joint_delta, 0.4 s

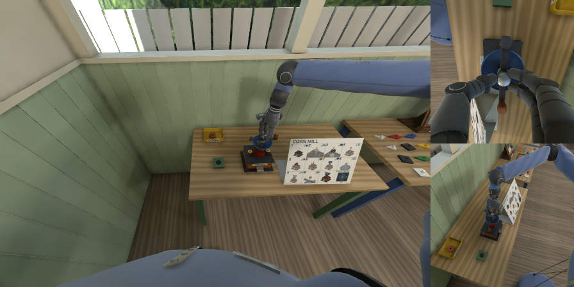R joints 99 40 -106 104 -77 3 145, 765 -219 1023, 2 2 -100, 99 14 2, 21, tips 0 -22 176, 15 22 178, -15 22 178. Torso joints 799. Base. Camera 138 1 1613, 67 8 -74, 11 -99 -1

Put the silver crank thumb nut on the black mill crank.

R525481456487520526509507t500496500i500504500m500504500 B500500500
